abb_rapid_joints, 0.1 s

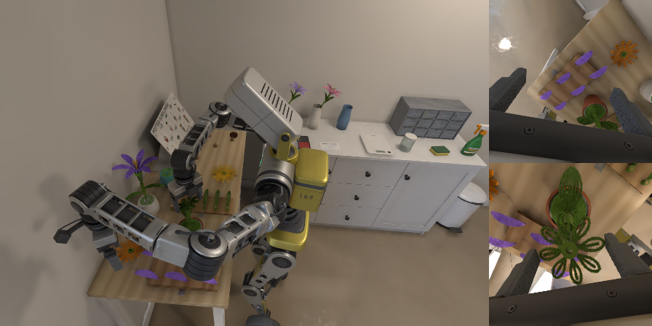R joints 107 -15 -93 73 -72 88 -58, 347 164 253, 0 0 -100, -56 -83 0, 86. L joints 142 61 -131 78 -69 100 -129, 440 440 350, 0 0 -100, 64 -76 0, 110. Torso joints 468. Base. Camera 25 753 1031, 15 -73 -66, -97 -23 4
T_ROB_R: MoveAbsJ [107.4,-15.5,-92.6,73.3,-71.6,87.9,-57.7], vmax, fine, tool0;
T_ROB_R: g_MoveTo 85.6;
T_ROB_L: MoveAbsJ [141.7,60.6,-131.1,78.2,-68.9,100.4,-129.1], vmax, fine, tool0;
T_ROB_L: g_MoveTo 110.0;
Set_torso [468.0];
Set_base [0.0,0.0,0.0];

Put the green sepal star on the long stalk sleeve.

T_ROB_R: MoveAbsJ [106.9,-15.5,-93.0,73.3,-72.0,87.4,-57.7], vmax, fine, tool0;
T_ROB_R: g_MoveTo 85.4;
Set_base [-0.1,0.0,0.0];
